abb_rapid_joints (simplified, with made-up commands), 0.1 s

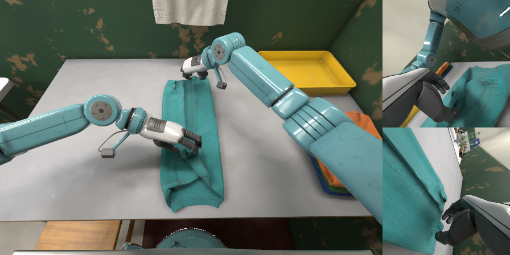R joints 73 6 -51 58 51 -55 -51, 705 -17 40, 48 -13 -87, 23 97 -2, 31, tips 15 24 125, 21 70 126, 4 70 125. L joints 64 45 -72 116 105 -41 -55, 389 18 52, 0 -43 -90, 16 89 -42, 48, tips 15 -15 124, 21 -78 126, 4 -78 125. Torso joints 211. Base. Head 0 56. Camera 181 0 472, 56 0 -83, 0 -100 0
T_ROB_R: MoveAbsJ [72.5,6.0,-51.0,57.9,50.7,-54.5,-51.1], v10, fine, tool0;
T_ROB_R: g_MoveTo 31.0;
T_ROB_R: Set_thumb [15.1,23.6,124.5];
T_ROB_R: Set_index [21.1,69.5,125.5];
T_ROB_R: Set_middle [3.9,69.6,124.9];
T_ROB_L: MoveAbsJ [64.1,45.3,-72.3,115.8,104.5,-41.4,-54.7], v10, fine, tool0;
T_ROB_L: g_MoveTo 47.8;
T_ROB_L: Set_thumb [14.9,-15.0,124.0];
T_ROB_L: Set_index [20.9,-78.0,125.7];
T_ROB_L: Set_middle [4.4,-77.5,125.5];
Set_torso [210.9];
Set_base [0.0,0.0,0.0];
Set_head [0.0,56.1];

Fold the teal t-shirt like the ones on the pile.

T_ROB_R: g_MoveTo 31.3;
T_ROB_R: Set_thumb [15.2,23.5,124.5];
T_ROB_R: Set_index [21.1,70.3,125.9];
T_ROB_R: Set_middle [3.9,69.0,125.1];
T_ROB_L: MoveAbsJ [65.8,45.1,-73.8,116.9,100.9,-40.6,-49.1], v80, fine, tool0;
T_ROB_L: g_MoveTo 47.3;
T_ROB_L: Set_thumb [15.3,-14.3,124.3];
T_ROB_L: Set_middle [4.4,-77.6,125.4];
Set_base [-0.2,-0.1,0.0];
